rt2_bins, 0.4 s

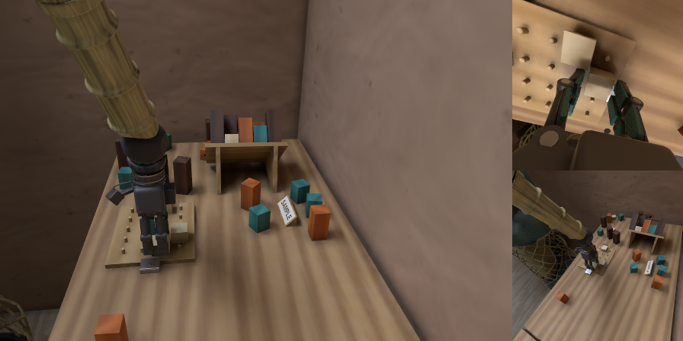R 554 -377 47, 1 0 -100, -42 -91 0, 50. Base. Camera 335 -1075 591, 50 73 -47, 83 -55 3

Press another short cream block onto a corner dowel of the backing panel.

0 136 146 171 128 128 137 114 128 128 128
